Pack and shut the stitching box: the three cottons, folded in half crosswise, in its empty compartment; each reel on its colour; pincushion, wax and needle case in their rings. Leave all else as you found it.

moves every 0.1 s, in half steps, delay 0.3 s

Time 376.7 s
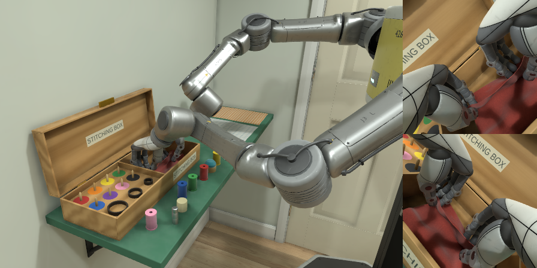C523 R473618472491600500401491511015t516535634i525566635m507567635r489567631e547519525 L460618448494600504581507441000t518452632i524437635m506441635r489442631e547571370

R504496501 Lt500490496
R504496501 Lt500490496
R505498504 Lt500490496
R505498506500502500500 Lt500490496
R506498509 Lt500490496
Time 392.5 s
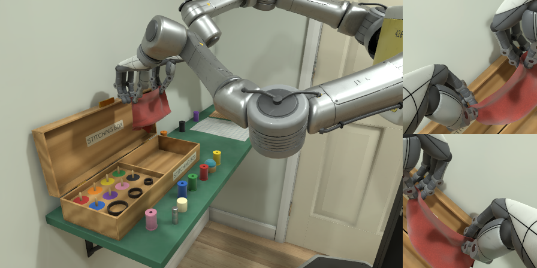C523 R466565484482598504404482522000t518548633i525560636m506558635r489553631e554487537 L451564453486599510579517441000t518452632i524437635m506441635r489442631e534548370

R523540490t501513495 L523540490t500490496
R526540489t501513495 L526538489t500490496
R528538489t501513495 L526538489t500490496
R528538489t501513495 L526538489t500490496
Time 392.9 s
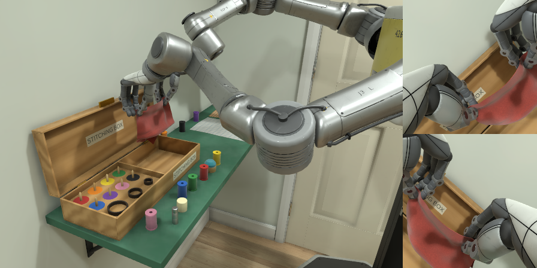C523 R469575482483598504404482522000t518548633i525560636m506558635r489553631e553491535 L455573451486599510579517441000t518452632i524437635m506441635r489442631e538554366

R528538489t501513495 L527538488t500490496
R528540489t501513495 L528540489t500490496
R526538489500500497500t501513495 L528540489t500490496
R526538489t501513495 L526538489498502499500t500490496
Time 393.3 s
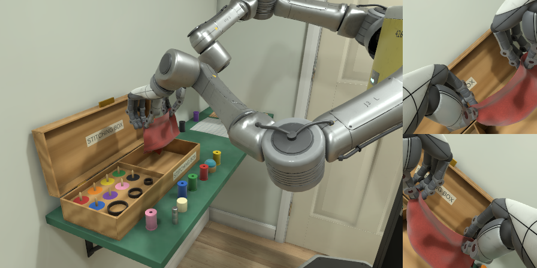C523 R474583480482598504404482522000t518548633i525560636m506558635r489553631e551495534 L460582448486598510579517441000t518452632i524437635m506441635r489442631e542561362

R526538489500500497500t501513495 L526538489t500490496
R526540489500500497500t501513495 L526540489498500496500t500490496
R523540493498500496500t501513495 L523540493496500495500t500490496
R519542495499500494500t501513495 L519542495496500495500t500490496
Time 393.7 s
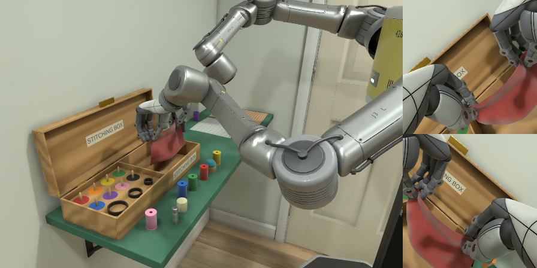C523 R480592477484599504404483522000t518548633i525560636m506558635r489553631e550499533 L465590446486599510578517440000t518452632i524437635m506441635r489442631e547566358

R510540497499500492500t501513495 L507540500495500494500t500490496
R496540502497500490500t501513495 L495540504493500492500t500490496
R484538511497500490500t501513495 L486536509493500492500t500490496
R475534516498500493500t501513495 L476534515495500494500t500490496
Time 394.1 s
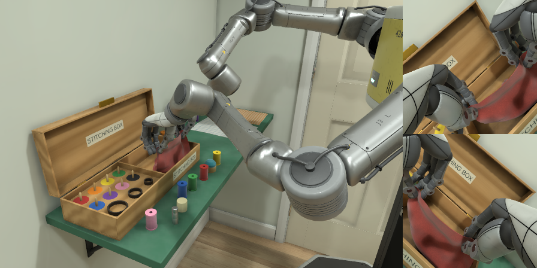C523 R484601475488599503403487522000t518548633i525560636m506558635r489553631e549505531 L469600444490599508579513440000t518452632i524437635m506441635r489442631e549570358

R473526515498500496500t501513495 L472526517496500495500t500490496
R475520513498500496500t501513495 L475520513497500498500t500490496
R483514509t501513495 L483512509498500499500t500490496
R490508507498500499500t501513495 L491508506t500490496
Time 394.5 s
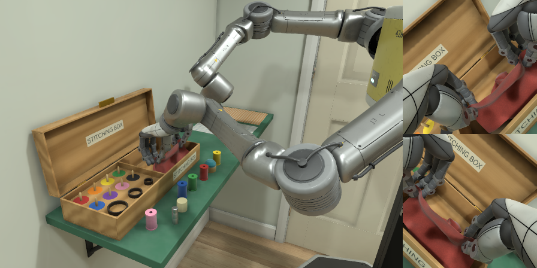C523 R480609477494600502403494523000t518548633i525560636m506558635r489553631e548511530 L465608446496600503579506440000t518452632i524437635m506441635r489442631e546569365

R495502504t501513495 L496502505t500490496
Rt501513495 L500500503t500490496
Rt501513495 Lt500490496
Rt501513495 Lt500490496
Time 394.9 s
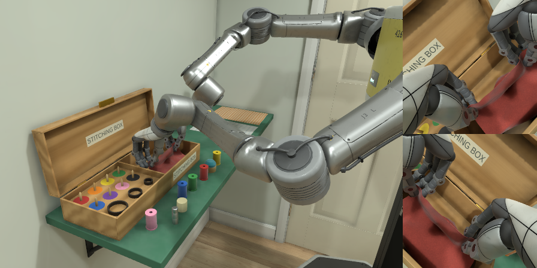C523 R476612479497600501403497523000t518548633i525560636m506558635r489553631e548514530 L461611447497600502579504439000t518452632i524437635m506441635r489442631e545568368

Rt501513495 Lt500490496
Rt501513495 Lt500490496
Rt501513495 L503496500498500499500t500490496
Rt501513495 Lt500490496
Rt501513495 Lt500490496
Rt501513495 L502498501t500490496
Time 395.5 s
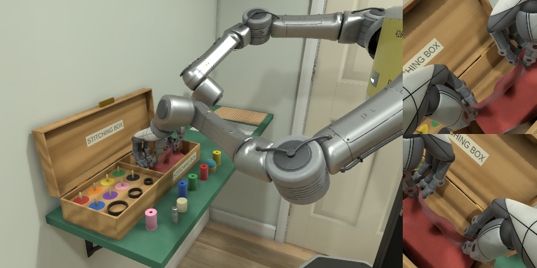C523 R476612479496600501403496523000t518548633i525560636m506558635r489553631e548514530 L461611448497600502580503439000t518452632i524437635m506441635r489442631e545568368

Rt501513495 Lt500490496
Rt501513495 Lt500490496
Rt501513495 Lt500490496
Rt501513495 Lt500490496
Rt501513495 Lt500490496
Rt501513495 Lt500490496
Rt501513495 Lt500490496
Rt501513495 Lt500490496
Rt501513495 Lt500490496
Rt501513495 Lt500490496
Rt501513495 Lt500490496
Rt501513495 Lt500490496
Rt501513495 Lt500490496
Rt501513495 Lt500490496
Rt501513495 Lt500490496
R504500501t501513495 L504498501t500490496
R508500499t501513495 L507500498t500490496
R510502497t501513495 L510502497t500490496
R510502497t501513495 L510502497t500490496
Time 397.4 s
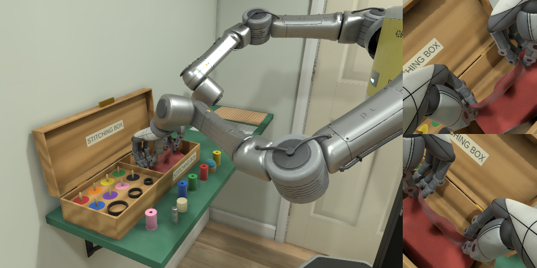C523 R476613479496600501403496523000t518548633i525560636m506558635r489553631e548514530 L461611448498600502579503439000t518452632i524437635m506441635r489442631e545568369

R511502496t501513495 L510502497t500490496
R511502496t501513495 L511502496t500490496e501498496
R510502497t501513495r500501500 L510502497t500490496e501498496
Rt500506497i498493497m500499499r500503500 Lt500490496
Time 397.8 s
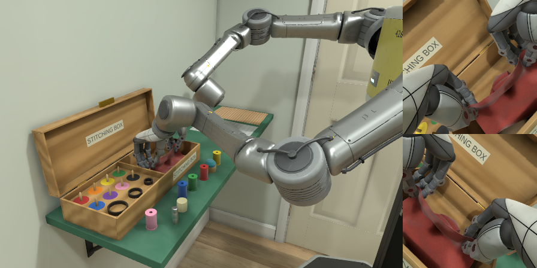C523 R477613478496600500403496523000t518548633i525560636m506558635r489553631e548514530 L463612447498600502580503439000t518452632i524437635m506441635r489442631e546569367

Rt499497500i499499499m500502500r500508500 L503498500t500490496
Rt498492501i500502500m500504501r500509500 Lt500490496
Rt498491502i500503500 Lt500490496
Lt500490496
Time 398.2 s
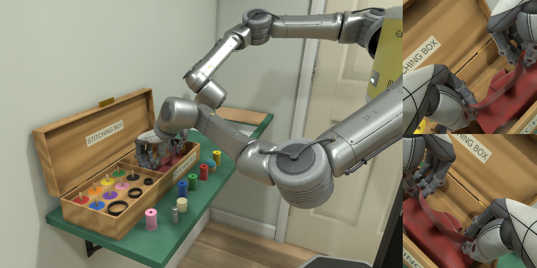C523 R478614478496600501403496523000t518547633i525560636m506559635r489557631e548515530 L464613446498600502580503439000t518452632i524437635m506441635r489442631e546569366

Rt500497500i500502500r500501500 Lt500490496
Rt499496500i500504500m500504500r500504500 Lt500490496
Lt500490496
Rt500498500 Lt500490496
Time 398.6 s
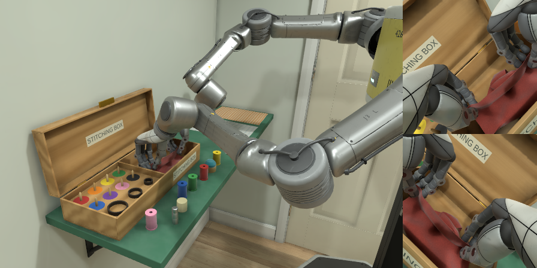C523 R478614478496600501403496523008t516538635i525563636m506562636r489563631e548514530 L464612446498600502580503439000t518452632i524437635m506441635r489442631e546569366

Lt500490496
Lt500490496
Lt500490496
Lt500490496
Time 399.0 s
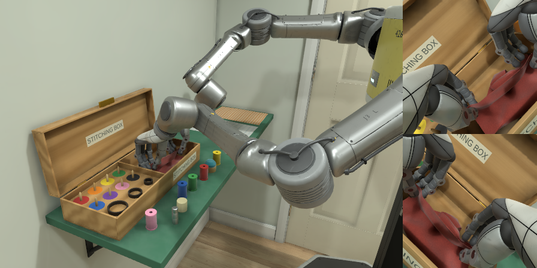C523 R478614478496600501403496523015t516535635i525566636m506566636r489567631e548514530 L464612446498600502580503439000t518452632i524437635m506441635r489442631e546569366

Lt500490496
Lt500490496
Lt500490496
Lt500490496
Lt500490496
Lt500490496
Lt500490496
Lt500490496
R508500503500502500500 Lt500490496
R511502506 Lt500490496
R509504504500502500500 Lt500490496
R508506503 Lt500490496
R506508502 Lt500490496
R504508501 Lt500490496
R503504500 Lt500490496
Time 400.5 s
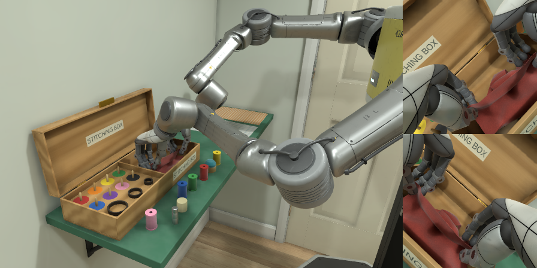C523 R479615478496600501403496524015t516535635i525566636m506566636r489567631e548515530 L464612446498600502580503439000t518452632i524437635m506441635r489442631e546569366

Lt500490496
Lt500490496
Lt500490496
Lt500490496
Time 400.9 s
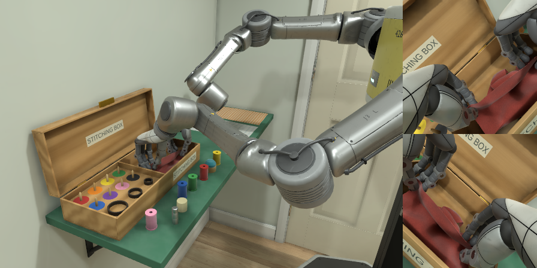C523 R480616478496600501403496524015t516535635i525566636m506566636r489567631e548516530 L464612446498600502580503439000t518452632i524437635m506441635r489442631e546569366

Lt500490496
Lt500490496
Lt500490496
Lt500490496
Lt500490496
Lt500490496
R506500499 Lt500490496
R508502499 Lt500490496
R508502499 Lt500490496
R506504499 Lt500490496
R503506500 Lt500490496
R503504500 Lt500490496
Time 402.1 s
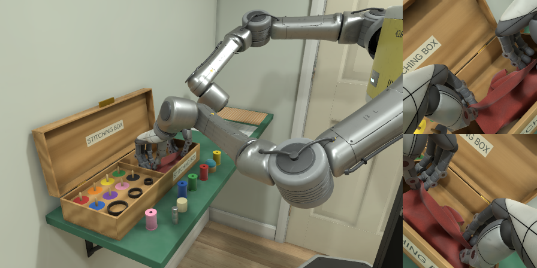C523 R481617478496600501403496524015t516535635i525566636m506566636r489567631e548516530 L464612446498600502580503439000t518452632i524437635m506441635r489442631e546569366

R502502501 Lt500490496
Lt500490496
Lt500490496
Lt500490496
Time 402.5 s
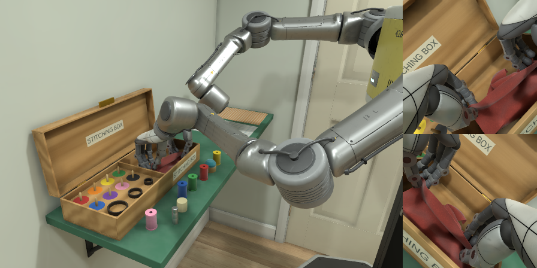C523 R481618478496600501403496524015t516535635i525566636m506566636r489567631e548517530 L464612446498600502580503439000t518452632i524437635m506441635r489442631e546569366

Lt500490496
Lt500490496
Lt500490496
Rt500502500i500497500m500498500r500498500 Lt500490496
Rt501506498i500497499m500498499r500495500 Lt500490496
R502498501t501512497i499494498m500496499r500494500 Lt500490496
R499498502t502517495i499492497m500495498r500495500 Lt500490496
R499498502t501513496i499493498 Lt500490496
R499498502t500509497r500498500 Lt500490496
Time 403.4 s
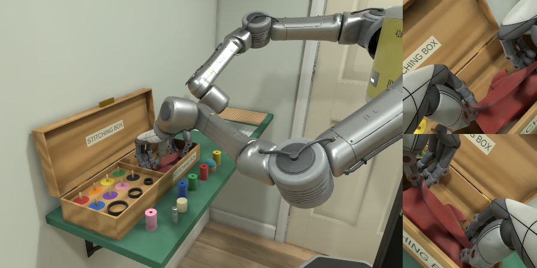C523 R481618478496600501403496524008t517539633i525563635m506564635r489563631e548517530 L464612446498600502580503439000t518452632i524437635m506441635r489442631e546569366

Rt500508496i499494498m500498499 Lt500490496
Rt500509497r500499500 Lt500490496
R502498501t500508497r500499500 Lt500490496
Rt500508497m500498500 Lt500490496
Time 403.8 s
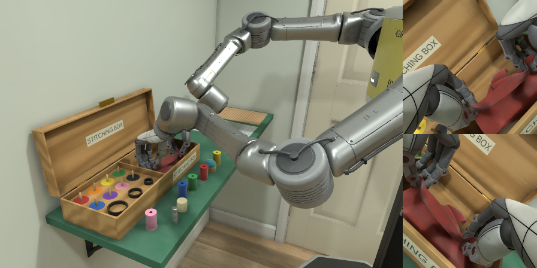C523 R480618478497600501403496524000t518547632i524560634m506561634r489559631e548517530 L464612446498600502580503439000t518452632i524437635m506441635r489442631e546569366

Rt500509497i499493498r500499500 Lt500490496
Rt500509497 Lt500490496
Rt500509496m500497499r500499500 Lt500490496
Rt500510496i499492497r500499500 Lt500490496
Rt500510496 Lt500490496
Rt500510496 Lt500490496
Rt500510496 Lt500490496
Rt500510496 Lt500490496
Rt500510496 Lt500490496
Rt500510496 Lt500490496
Rt500510496 Lt500490496
Rt500510496 Lt500490496
Rt500510496 Lt500490496
Rt500510496 Lt500490496
Rt500510496 Lt500490496
Rt500510496 Lt500490496
Rt500510496 Lt500490496
Rt500510496 Lt500490496
Rt500510496 Lt500490496
Rt500510496 Lt500490496
Rt500510496 Lt500490496
Rt500510496 Lt500490496
Rt500510496 Lt500490496
R503490500t500510496 L503492500502500501500t500490496
R503482500500500503500t500510496 L506486499502500504500t500490496
R503472500t500510496 L507476498502500504500t500490496
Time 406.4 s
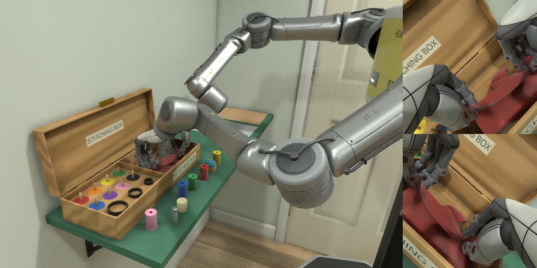C523 R480618478496600501403496524000t518548632i525560635m506559634r489557631e548517530 L464612446498600502580503439000t518452632i524437635m506441635r489442631e546569366

R506464499502498504500t500510496e498474499 L507466498504500505500t500490496
R504456501501498506500t500510496 L506456499504500505500t500490496
R503448500501498506500t500510496 L504452501504500505500t500490496
R500446503502500504500t500510496 L499450502504500505500t500490496
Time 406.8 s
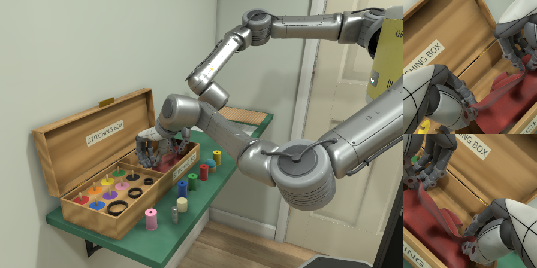C523 R480613478494600501403494524000t518548632i525560635m506559634r489557631e548513530 L464608446495600504579507440000t518452632i524437635m506441635r489442631e546569364

R499446504502500504500t500510496 L496450502504500505500t500490496
R498448503501500506500t500510496 L496450505505500504500t500490496
R495444504501500506500t500510496 L496452505503500502500t500490496
R498446503502500504500t500510496 L496452505502500504500t500490496
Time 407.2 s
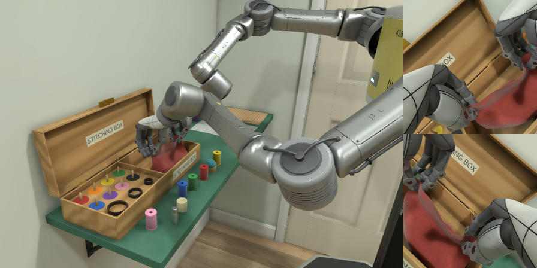C523 R479602478490600502403490523000t518548632i525560635m506559634r489557631e549505532 L463598446490599506579511440000t518452632i524437635m506441635r489442631e546566362

R495446504502500504500t500510496 L494450505502500504500t500490496
R492448507502500504500t500510496 L489450504t500490496
R490448507502500504500t500510496 L487452507502500501500t500490496
R486450509500500503500t500510496 L486454509t500490496
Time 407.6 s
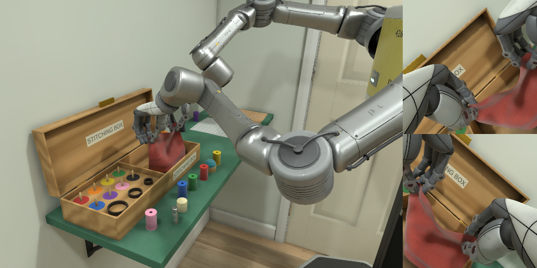C523 R478591479487599503404486523000t518548632i525560635m506559634r489557631e551498534 L462588447488599509579515440000t518452632i524437635m506441635r489442631e543562362

R482450511t500510496 L483456509502500501500t500490496
R482452511499500502500t500510496 L482454511t500490496
R482452511t500510496 L482456511500500503500t500490496
R479450511500500503500t500510496 L482454511t500490496
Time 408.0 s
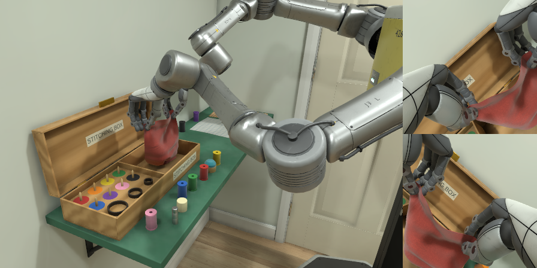C523 R474581481485599504404484523000t518548632i525560635m506559634r489557631e552492535 L458578449488599510579516440000t518452632i524437635m506441635r489442631e540557364

R479452511t500510496 L482454511t500490496
R482452511t500510496 L483454509t500490496
R482452511t500510496 L483454509t500490496
R484456511t500510496 L486458509t500490496
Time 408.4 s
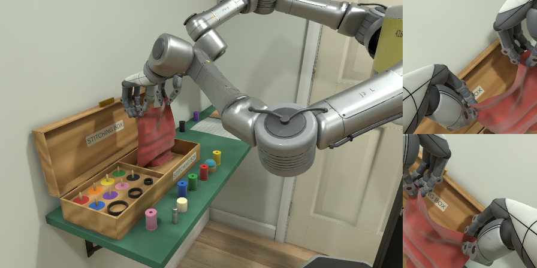C523 R469571483483599504404483523000t518548632i525560635m506559634r489557631e554488537 L453569451487599510579517440000t518452632i524437635m506441635r489442631e536551368

R488462509t500510496 L490466507t500490496
R494472505t500510496 L495474504t500490496
R496480502t500510496 L499482502t500490496
Rt500510496 L500488500t500490496
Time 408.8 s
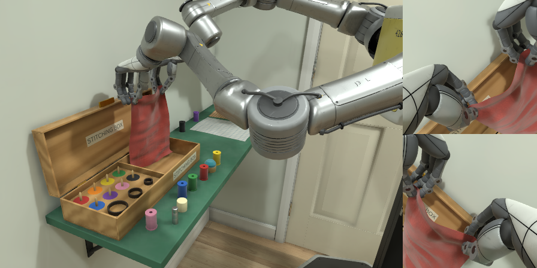C523 R465562485483599504404483522000t518548632i525560635m506559634r489557631e555485537 L450561453487599510578517440000t518452632i524437635m506441635r489442631e533545371

R502494501t500510496 Lt500490496
Rt500510496 L502498501t500490496
Rt500510496 Lt500490496
Rt500510496 Lt500490496
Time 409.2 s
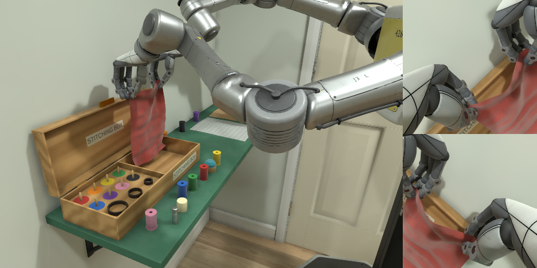C523 R464559486483599504404483523000t518548632i525560635m506559634r489557631e555484537 L449559453487599510578517440000t518452632i524437635m506441635r489442631e532544372

Rt500510496 Lt500490496
Rt500510496 Lt500490496
Rt500510496 Lt500490496
Rt500510496 Lt500490496
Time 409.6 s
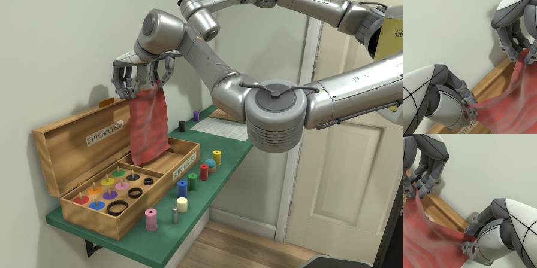C523 R464559486483599504404483523000t518548632i525560635m506559634r489557631e555484538 L449559453486599510578517440000t518452632i524437635m506441635r489442631e532544372

Rt500510496 Lt500490496
Rt500510496 Lt500490496
Rt500510496 Lt500490496
Rt500510496 Lt500490496
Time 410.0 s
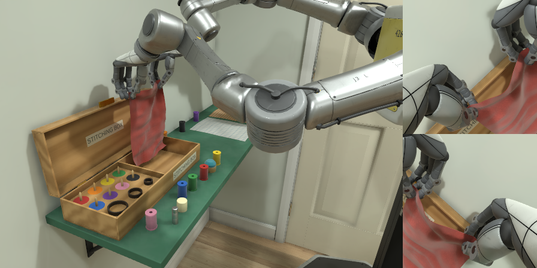C523 R464559486483599504404483523000t518548632i525560635m506559634r489557631e555484537 L449559453486599510579517440000t518452632i524437635m506441635r489442631e532544372

Rt500510496 Lt500490496
Rt500510496 Lt500490496
Rt500510496 Lt500490496
Rt500510496 Lt500490496
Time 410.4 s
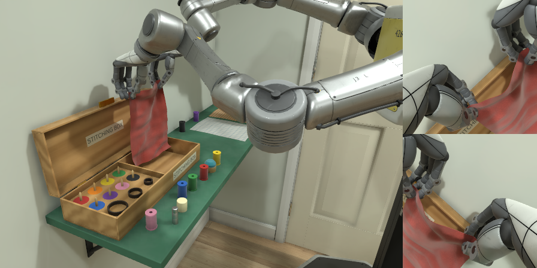C523 R464559486483599504404483523000t518548632i525560635m506559634r489557631e555484537 L449559453486599510579517440000t518452632i524437635m506441635r489442631e532544372

Rt500510496 Lt500490496
Rt500510496 Lt500490496
Rt500510496 Lt500490496
Rt500510496 Lt500490496
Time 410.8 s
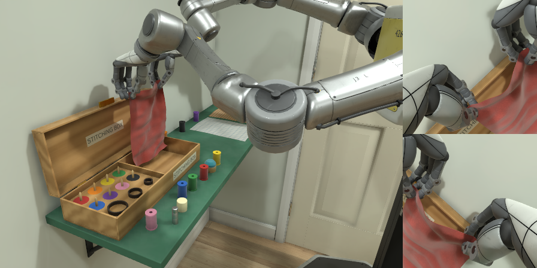C523 R464559486483599504404483523000t518548632i525560635m506559634r489557631e555484537 L449559453486599510579517440000t518452632i524437635m506441635r489442631e532544372

Rt500510496 Lt500490496
Rt500510496 Lt500490496
Rt500510496 Lt500490496
Rt500510496 Lt500490496
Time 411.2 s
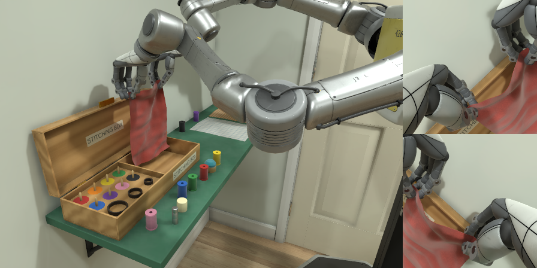C523 R464559486483599504404483523000t518548632i525560635m506559634r489557631e555484537 L449559453486599510579517440000t518452632i524437635m506441635r489442631e532544372

Rt500510496 Lt500490496
Rt500510496 Lt500490496
Rt500510496 Lt500490496
Rt500510496 Lt500490496
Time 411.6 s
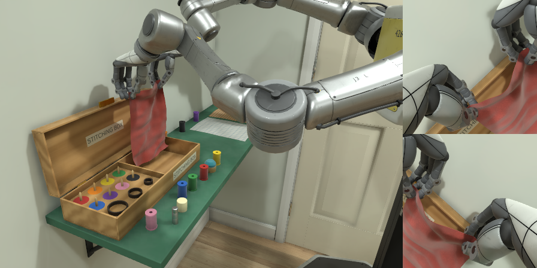C523 R464559486483599504404483523000t518548632i525560635m506559634r489557631e555484537 L449559453486599510579517440000t518452632i524437635m506441635r489442631e532544372

Rt500510496 Lt500490496
Rt500510496 Lt500490496
Rt500510496 Lt500490496
Rt500510496 Lt500490496
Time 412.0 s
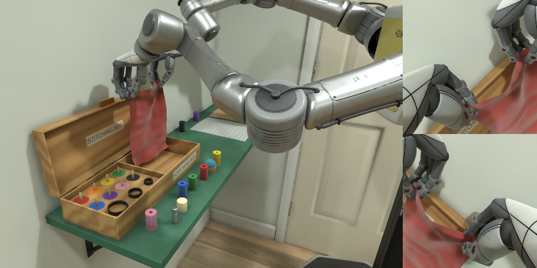C523 R464559486483599504404483523000t518548632i525560635m506559634r489557631e555484537 L449559453486599510579517440000t518452632i524437635m506441635r489442631e532544372

Rt500510496 Lt500490496
R502500501t500510496 L502498501t500490496
R499500502t500510496 L499498502t500490496
R496502505t500510496 L496498502t500490496
R495502506t500510496 L494498505t500490496
R491504508t500510496 L491500506t500490496
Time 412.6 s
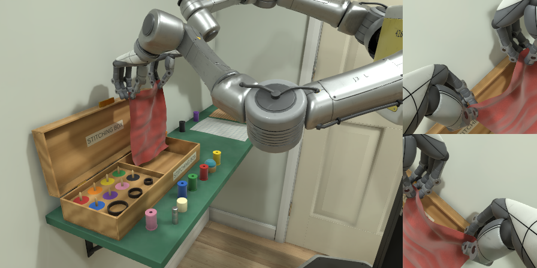C523 R464560486483599504404483522000t518548632i525560635m506559634r489557631e555484537 L449559453486599510579517440000t518452632i524437635m506441635r489442631e532544372

R491506508t500510496 L490500507t500490496
R492508507t500510496 L492502507t500490496
R495510506t500510496 L494504505t500490496
R499510504t500510496 L499506502t500490496
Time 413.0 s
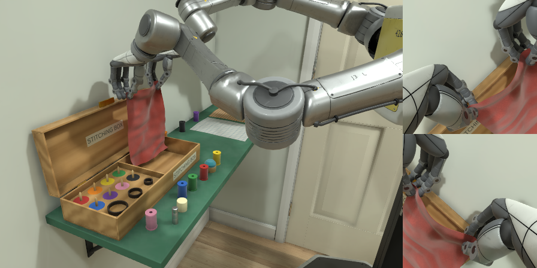C523 R462561487483599504404483523000t518548632i525560635m506559634r489557631e555486537 L446559454487599510579517440000t518452632i524437635m506441635r489442631e532543374

R502510501t500510496 L503508500t500490496
R503506500t500510496 L504508498t500490496
R504504498t500510496 L503504500t500490496
R507502498t500510496 L506502499t500490496
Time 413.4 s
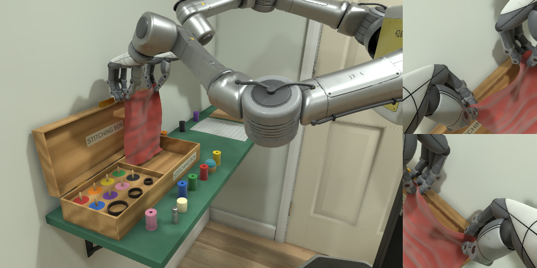C523 R461563488483599504404483523000t518548632i525560635m506559634r489557631e554487537 L445561455487599510578517440000t518452632i524437635m506441635r489442631e532543375

R511504498t500510496 L511502496t500490496e502502494
R516504495t500510496 L518504493t500490496e504506488
R523506490t500510496 L524508491t500490496e507512485
R528508489t500510496 L528510489t500490496e509514482
